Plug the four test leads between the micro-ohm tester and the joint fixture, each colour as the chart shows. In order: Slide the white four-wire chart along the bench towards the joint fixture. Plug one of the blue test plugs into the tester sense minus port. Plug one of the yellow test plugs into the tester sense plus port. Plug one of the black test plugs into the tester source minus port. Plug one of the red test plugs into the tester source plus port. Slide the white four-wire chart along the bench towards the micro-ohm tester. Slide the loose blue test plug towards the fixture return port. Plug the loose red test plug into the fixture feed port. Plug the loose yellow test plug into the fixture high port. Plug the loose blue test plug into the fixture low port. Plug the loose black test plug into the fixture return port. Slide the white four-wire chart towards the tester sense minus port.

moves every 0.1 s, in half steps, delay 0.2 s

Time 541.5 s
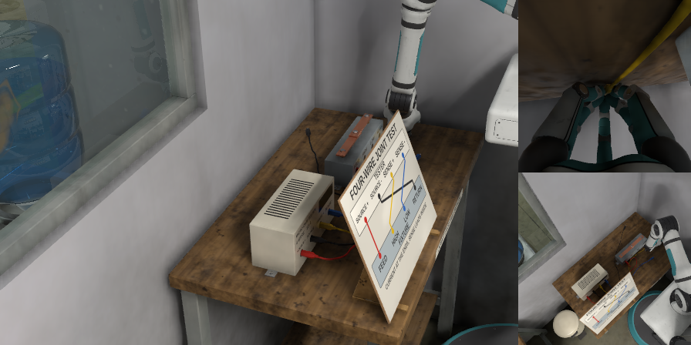C531 R597766749517568571473434570003t500489646i516503647m505507644r494508645l492497645e601624687

R502466499t500507496i484498492m496495496r506494495l508503495
R501460497t500499500i495494499m503503502r499503501l498500501
R501460497t500504498i489496496m499499499r503498498l503502498
R502464499t500508496i484499492m496494496r507492495l510504494
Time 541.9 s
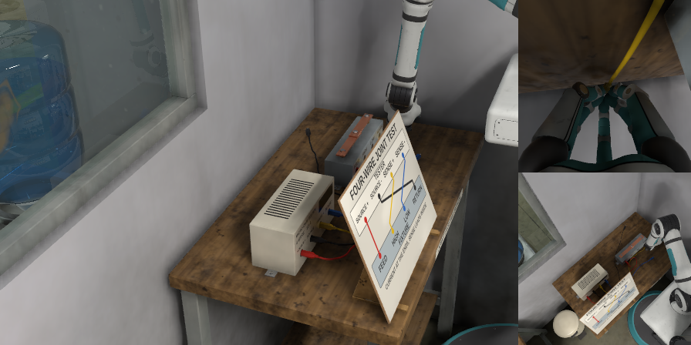C531 R597760749516568571473434570003t500489646i516502647m504506644r493508645l491496645e602619686

R500472500t500513493i479502488m492489492r510487491l515505490
R502482499l514505491
R502490499t500511494i480500489m494493494r509489492l512505492
Ri481499490m496496497r508490493l511505493
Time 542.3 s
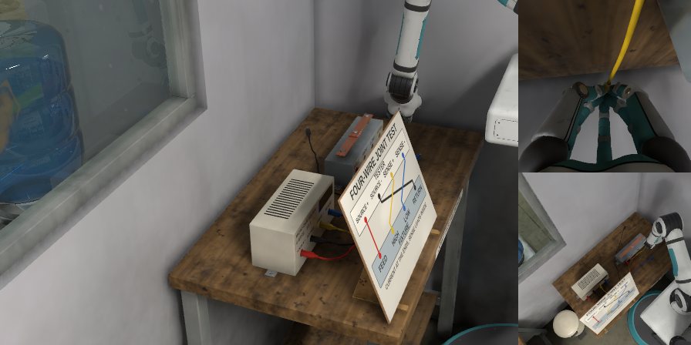C531 R597753749516568571473434570001t500488646i516502647m503502642r493508645l492497645e603612684

Rt500509494i482499490m497497497r507491493l510504493
Rt500508495i483499491m497498498r507492494l510504494
R501498497t500510494i481500489m496496496r508490492l512504492
R506498489499496496500t500517490i472502482m491489490r513483485l520507485
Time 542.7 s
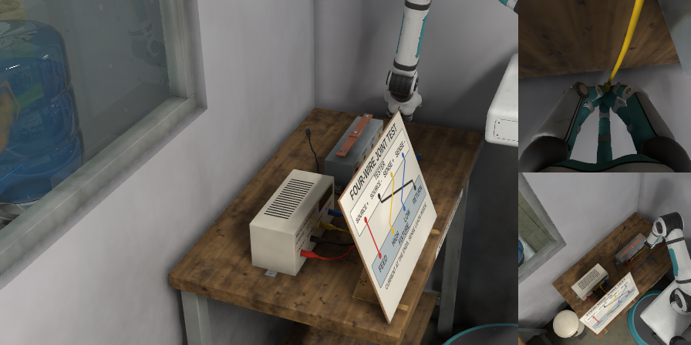C531 R597753749517568571473434570001t500488646i515502647m503502641r494508646l492497645e603612683

R514496480496490495500t500520486i468504477m488486485r516479480l524509480
R519494471494486491500l524509480
R522494463494482490500t500519487i471501479m490489488r514480482l523509481
R525492454493478488500t500515491i476499485m493493493r511485487l518507487
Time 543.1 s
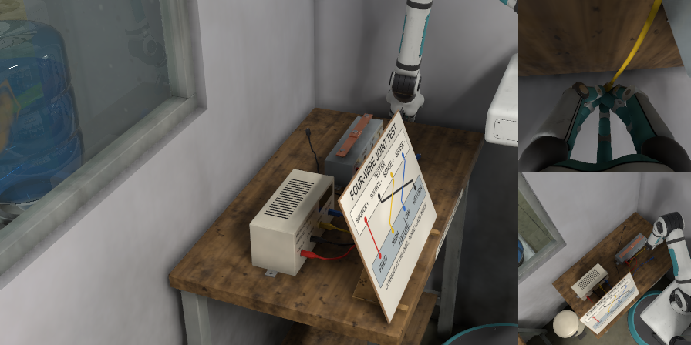C531 R599753746515569570467436570000t500489646i513504646m502499639r495507645l492496645e604611683

R525490447492474486500t500498501i495493501m504508507r500501502l499501502
R523492444490472487500i493494501m503507507r501499502l501501502
R519492443490472487500i491494500l502502501
R514492443491470488500i488498500m501503507r504494501l506502502
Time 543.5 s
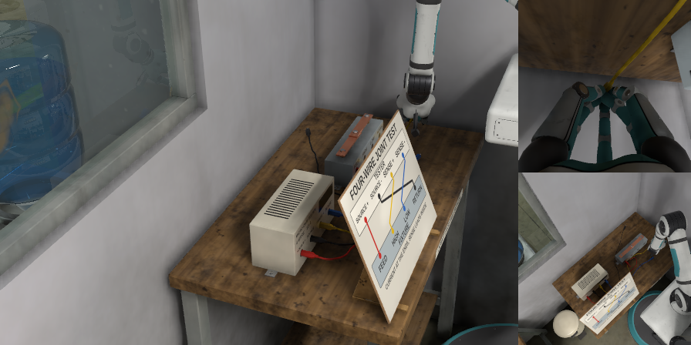C531 R604751734509573568447446565002t500487647i515501649m502501642r493510647l490496647e606604681

R510490444492470490500t500502499i488502498m499500505r506491500l508503501
R509492456493476492500t500511494i478506488m495494494r510484488l516505489
R504496477497488497500t500503500i491503496m500501502r504492497l506502498
Rt500504501i492503497m501501502r505493497l506502498
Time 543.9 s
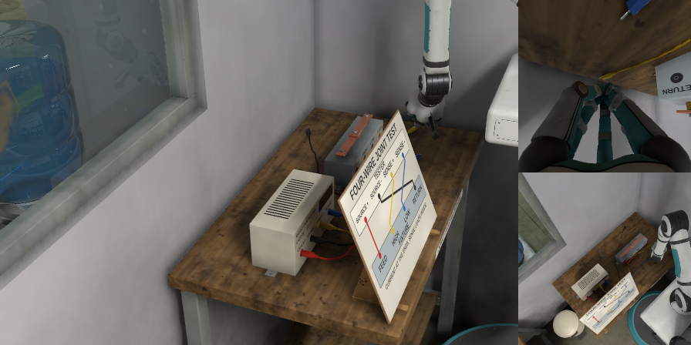C531 R605749723500576564430454555001t500488646i511496652m501501647r493510652l491497651e608600679

R500500500500500500500t500504501
Rt500507499
Rt500505497i488504495m498498499r507489495l511503495
Rt500507496i485505493m497495497r509487493l513504494
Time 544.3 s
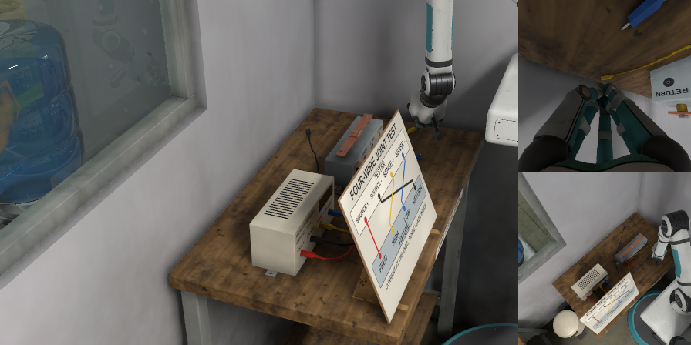C531 R605750722500577564429454554002t500489649i512496653m502502649r493511653l490497652e608600679

hold
Ri487504493m496496497r508487493l512503494
Ri487505494
hold
R503498501t500505497i488505495r507488494l511503495
R501498508503506501500t500499498i495502497m500503501r502494497l503501498
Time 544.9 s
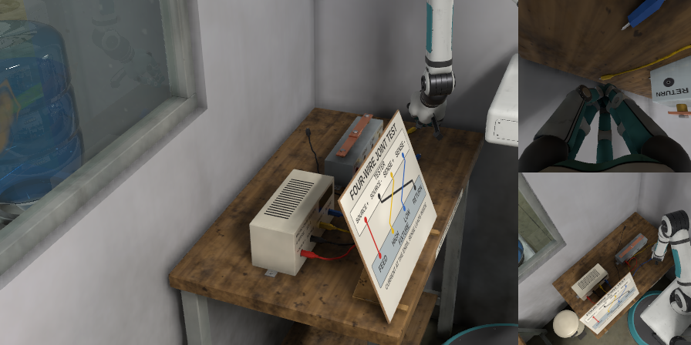C531 R605750722500577564429454554000t500490648i511496652m501502648r493510652l491497652e608600679

R500496515505512502500t500485500i509498497m508514501r494506497l490496498
R500496522505518502500t500487498i518495495m511517498r489513496l482494496
R500496528505522502500t500484499i518495495m514521499r490512495l483494497
R500496532508526503500i514495496m511515499l486496497
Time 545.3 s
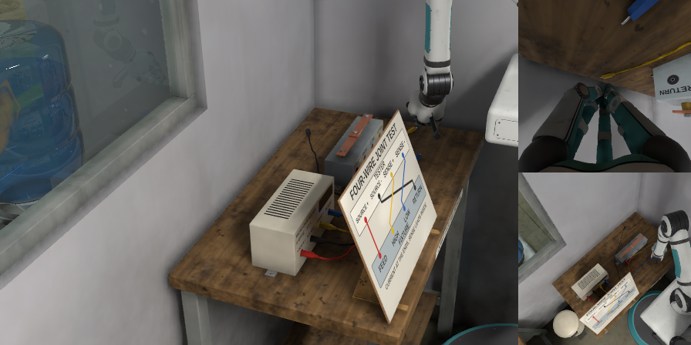C531 R605749725503575566433452557010t500482647i513496652m502505648r491512651l488496650e607601679

R499496537510528505500t500495500r497505498l493498499
R497496537509530507500l497499499
R497496537509532507500i501500500m502501500
R499498535507532508500r500501500
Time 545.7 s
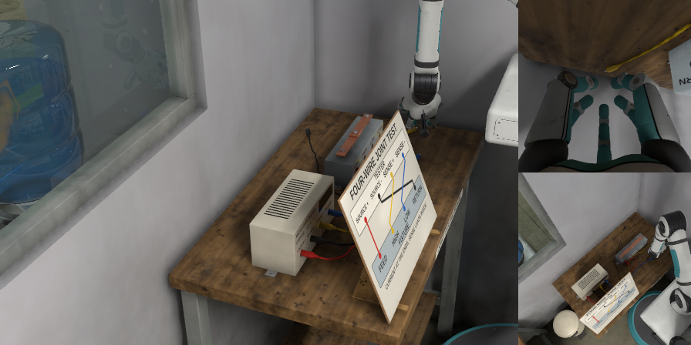C531 R605749731513572568445448565040t500471646i528491646m514522646r483522647l473491647e605603679

R498500533507532508500
R500502532508532510500i499500500m501500500l501500500
R500504528506530509500
R501506523506528509500
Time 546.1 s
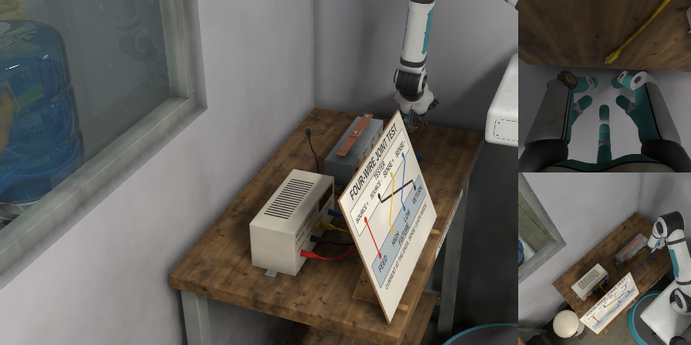C531 R605749740527569568468440573042t500470646i529491646m516523646r483523646l472491647e603607680

R500510517503524507500
R500512511502520506500
R500512506502516506500
R501510502501512504500
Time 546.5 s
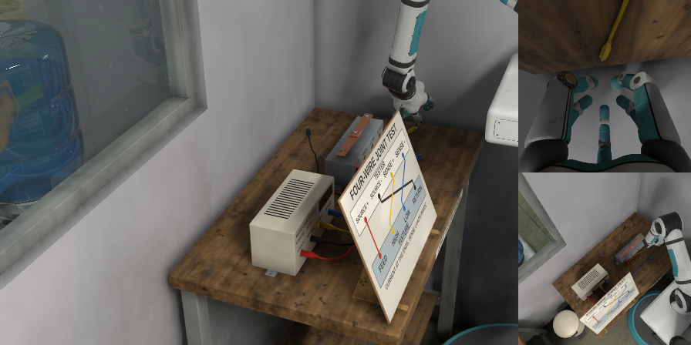C531 R605750745535568564485437576042t500470646i528491646m517523647r483523646l472491647e602610682

R500506500499508503500
hold
R502500499
hold
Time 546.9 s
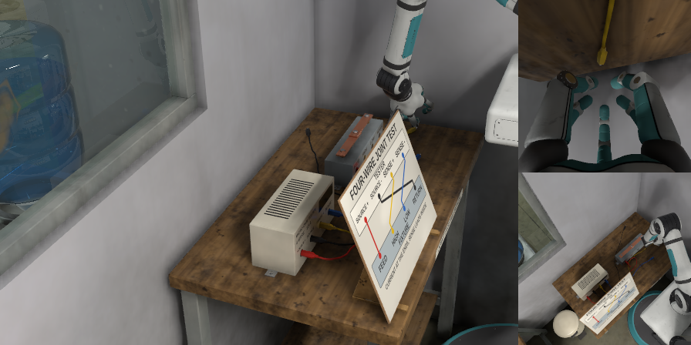C531 R605753746539569561494436577042t500470646i528491646m517523647r483523646l473491647e601613682

hold
R501514497
R503528497
R503538497
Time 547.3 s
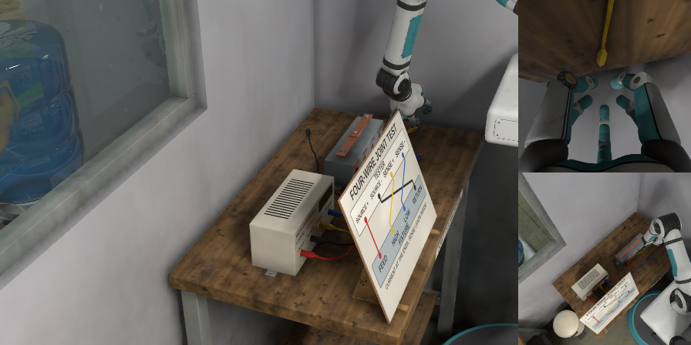C531 R605754745539569560494436577042t500470646i528491646m517523647r483523646l473491647e601614683

R501540497
R501532497
R501522497
R501514497
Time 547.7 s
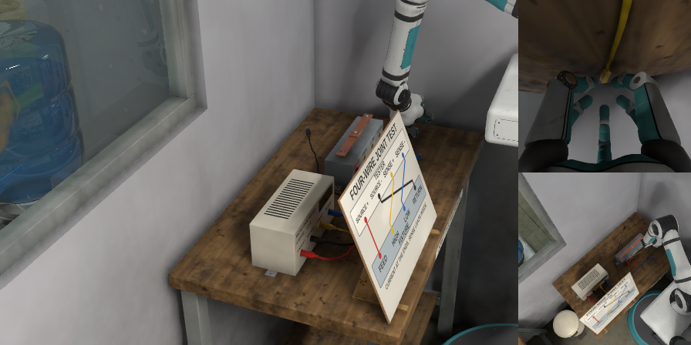C531 R605762745540569560494436577042t500470646i528491646m517523647r483523646l473491647e600620684

R499506498t500500501i499500500m499499500r501499500l502501500
R497506499t500501502i496501500m497496500r503496500l505502500
R497508499t500504502i493502500m495493500r505494500l508503500
R499506498t500506502i491502501m494491500r506492500l510503500
